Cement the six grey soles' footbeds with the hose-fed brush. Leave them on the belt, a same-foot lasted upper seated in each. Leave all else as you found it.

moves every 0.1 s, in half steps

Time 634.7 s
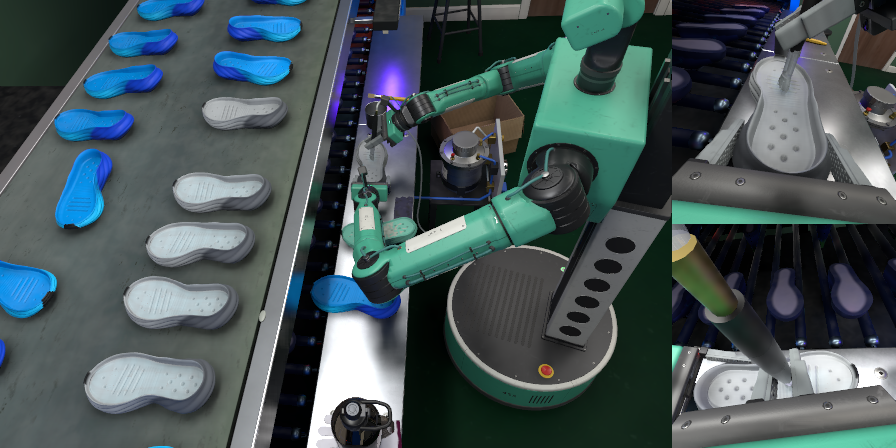C552 R489780549421561501499497600015e610764603 L494803536511541591599500487093e495740402

R526492340
R536494356
R507496391
R466496432e443510451
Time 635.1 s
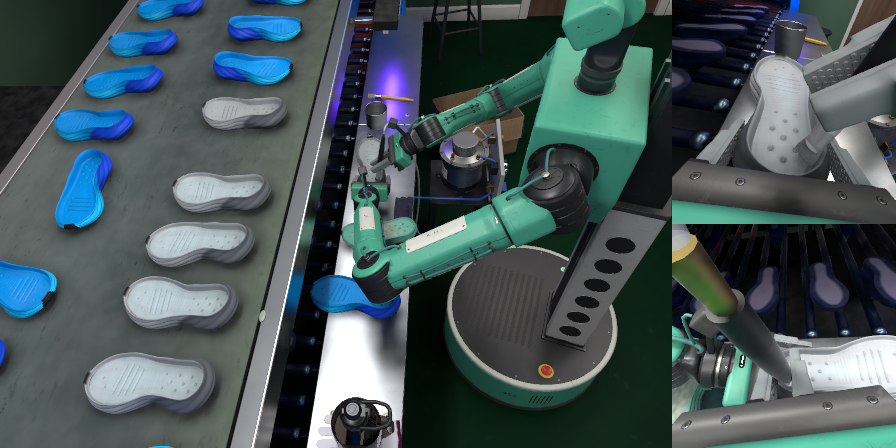C552 R492778524420561501500497600015e600774587 L495803536511541591599500487093e495740402

R440498484
R443500532
R487504578
R525506609
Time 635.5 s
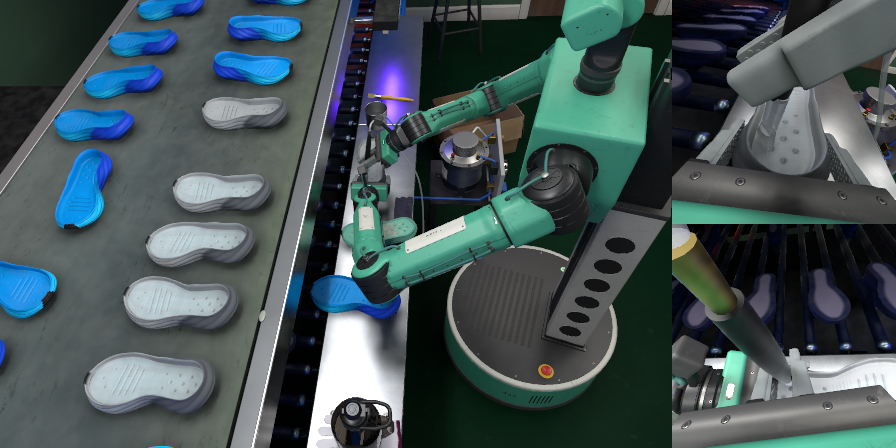C552 R484779532421561500499499600015e595771587 L494802536512540591599500487092e495739402

R516510634e565460583
R486512649e544446578
R474512660
R486510656
